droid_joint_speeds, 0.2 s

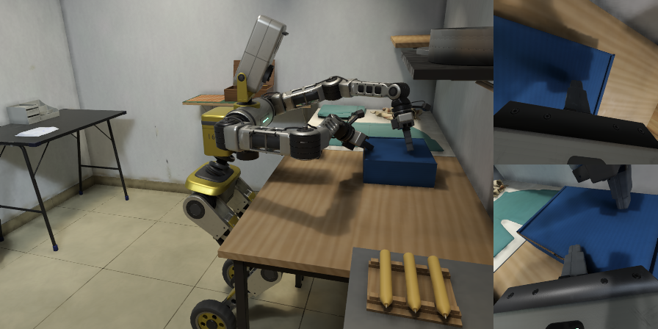R joints 93 24 -93 111 -137 51 64, 497 80 862, 63 57 -53, 68 -74 0, 0. L joints 107 12 -106 49 115 -69 39, 636 57 875, 27 -29 -92, 4 -95 31, 0. Torso joints 216. Base. Camera 526 -1364 1307, -32 88 -34, 94 33 -4

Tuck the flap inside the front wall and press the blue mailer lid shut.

[0.07, 0.04, 0.05, 0.04, 0.12, 0.02, -0.06, 1.00, 0.19, 0.14, 0.00, 0.22, -0.14, -0.07, -0.08, 1.00, 0.000, 0.000, 0.000, 0.00]
